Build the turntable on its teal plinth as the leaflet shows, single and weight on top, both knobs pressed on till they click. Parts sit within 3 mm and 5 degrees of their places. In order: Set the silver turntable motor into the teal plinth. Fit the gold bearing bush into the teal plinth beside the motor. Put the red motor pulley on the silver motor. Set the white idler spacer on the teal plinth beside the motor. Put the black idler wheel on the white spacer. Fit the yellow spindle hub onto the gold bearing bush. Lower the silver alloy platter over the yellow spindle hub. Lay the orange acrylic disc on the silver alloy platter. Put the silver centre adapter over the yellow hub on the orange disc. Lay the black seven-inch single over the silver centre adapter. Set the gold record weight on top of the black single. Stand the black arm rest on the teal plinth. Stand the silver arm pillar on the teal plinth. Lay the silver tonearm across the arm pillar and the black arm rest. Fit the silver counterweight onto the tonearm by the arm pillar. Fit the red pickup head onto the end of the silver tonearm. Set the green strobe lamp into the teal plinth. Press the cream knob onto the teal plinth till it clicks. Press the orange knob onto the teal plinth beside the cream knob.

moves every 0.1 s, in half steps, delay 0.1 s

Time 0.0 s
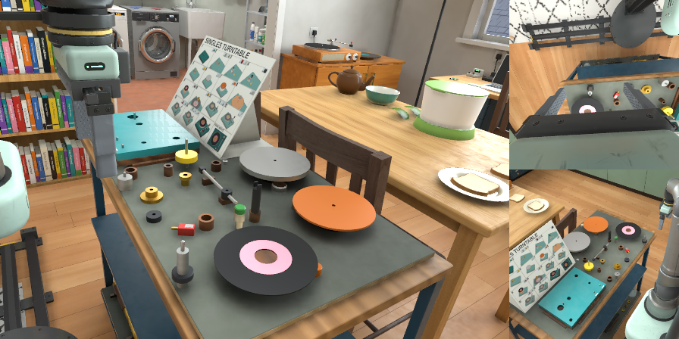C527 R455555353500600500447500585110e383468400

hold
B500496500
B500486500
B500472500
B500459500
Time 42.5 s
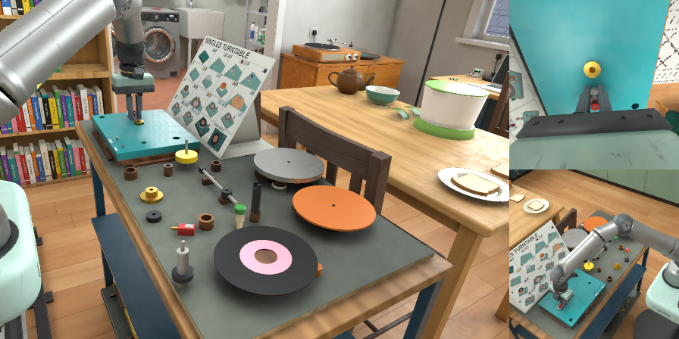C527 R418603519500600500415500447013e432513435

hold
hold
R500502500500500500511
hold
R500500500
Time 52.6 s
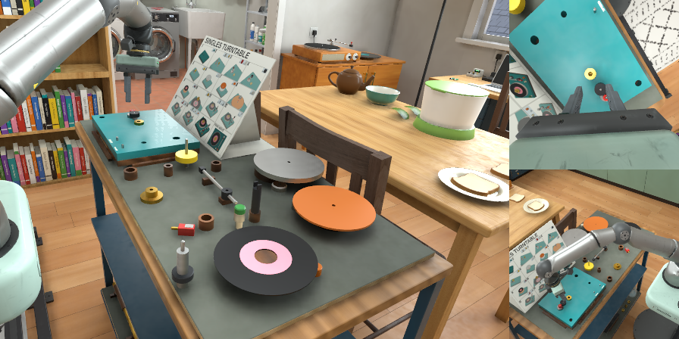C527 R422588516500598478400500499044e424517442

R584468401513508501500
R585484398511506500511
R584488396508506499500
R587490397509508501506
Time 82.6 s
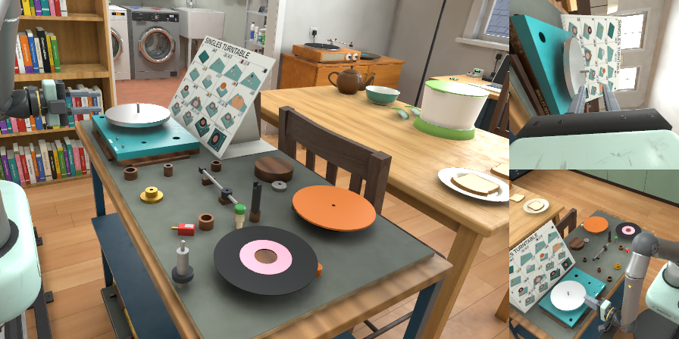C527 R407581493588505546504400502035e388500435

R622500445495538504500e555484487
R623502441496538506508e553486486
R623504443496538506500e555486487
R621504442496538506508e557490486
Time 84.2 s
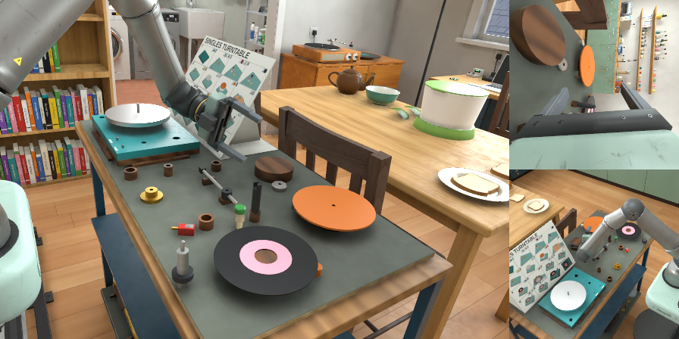C527 R512585444579529446525404485099e439500421

R611504448509526505500
R605508451507526506503
R578524464507520506500
R548538479505510502500
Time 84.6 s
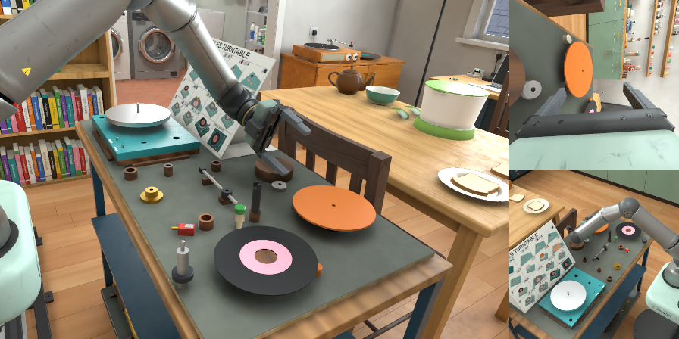C527 R534588433566536434526407475109e451508418

R522534491502504499500
R507524497
R500510500
hold
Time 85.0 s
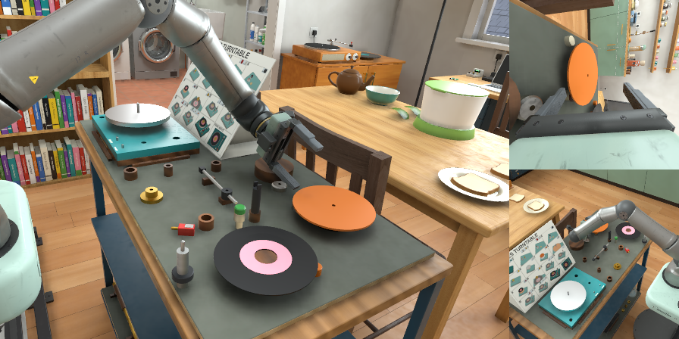C527 R537593432565536433525407474109e454513419

hold
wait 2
R510508489
R522514475
R527516471
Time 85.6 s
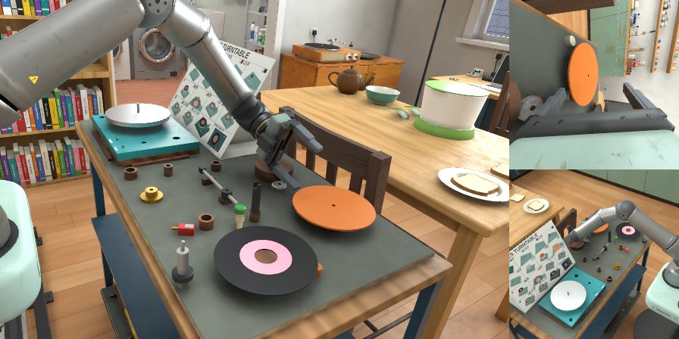C527 R537593431565536433525407474109e454513419

R522512475
R513508486
R506504493
hold
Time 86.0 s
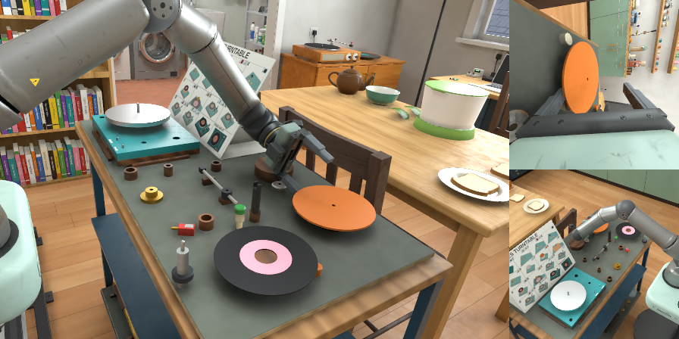C527 R542596426565536433525407474109e457514417

R500500500501500502460
R500500500501500502460
R500498500500500500460
R500498500499500498460
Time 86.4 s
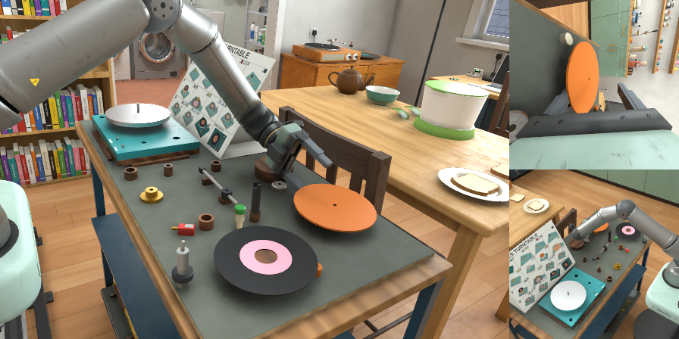C527 R542596426565537433526407473073e457514417

R498500501500500500460
R500500500500500500466
R500500500
hold
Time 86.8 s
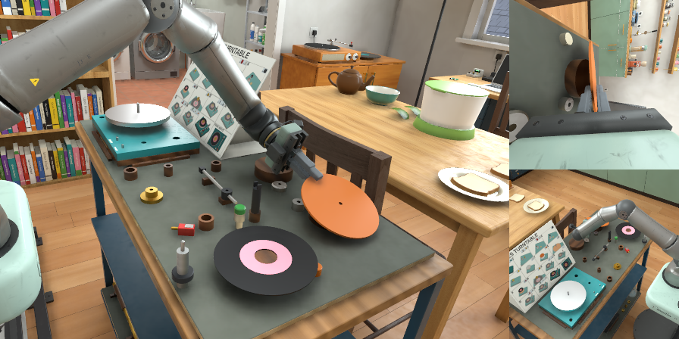C527 R542596426565537433525407473003e457514417

hold
R499498503
R495498504e503500497
R493496505
R495498504
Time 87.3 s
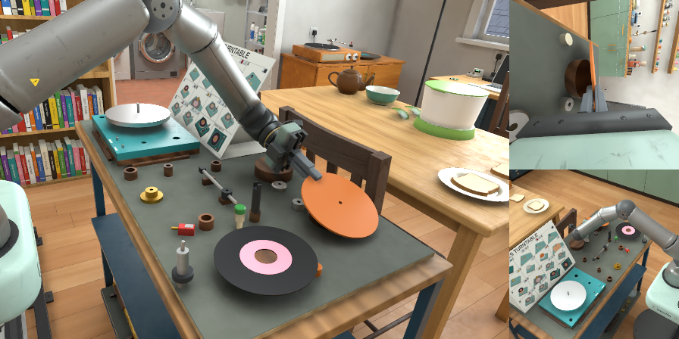C527 R542596426565536433525407474003e457514417

R496498506
R498498505
R497498503
hold
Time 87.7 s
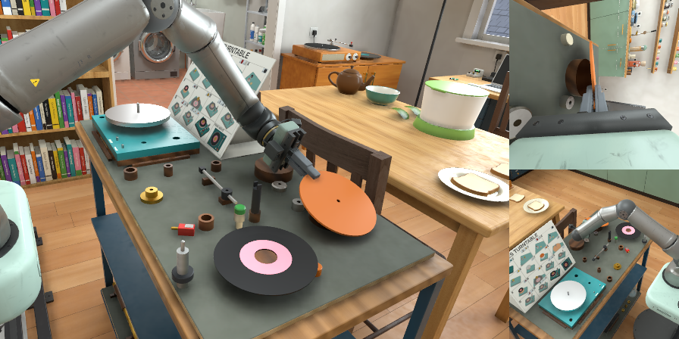C527 R541595427565537433525407474003e457514417

hold
hold
R500480500
R496462500
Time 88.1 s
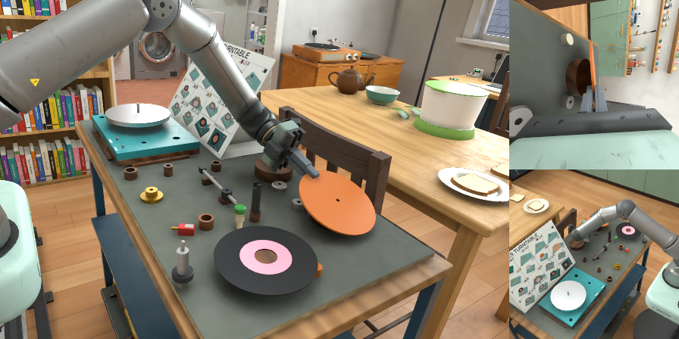C527 R541594428565537433525407474003e456513417

R475450502499492498500
R447450508498480496500
R412454514499470492500
R388464518498462490500
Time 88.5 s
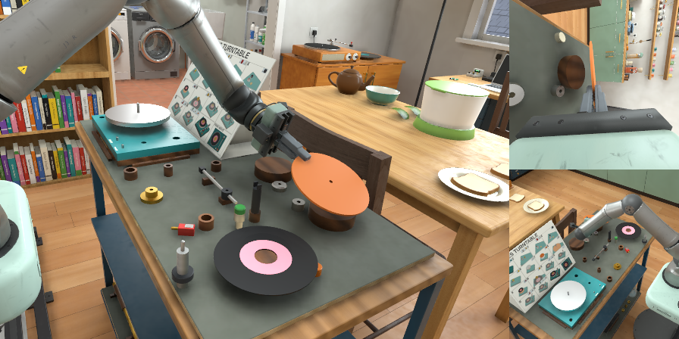C527 R532584429572535441526406476003e450503414

R376472525498460490500
R375478534498462490500
R380486549499468492500e442468497
R381490562497472493500
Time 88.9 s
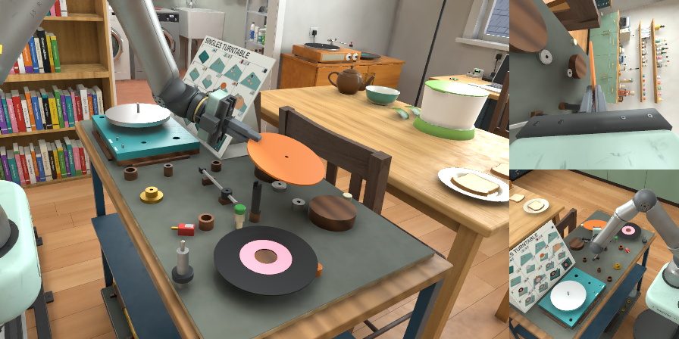C527 R505579435589529465525404485003e432488410

R383494572497474493500
R383496578499474494500
R389498580499476494500
R391498582499476494500
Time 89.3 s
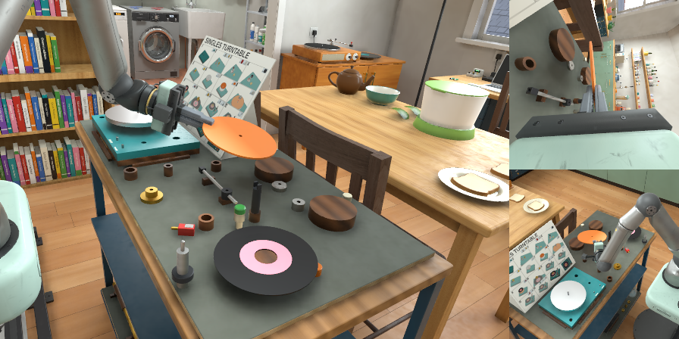C527 R477577453596523486522403492003e419486415

R390498584499474494500
R390496584499474494500
R391498586499474492500
R389498587499472492500e462524538
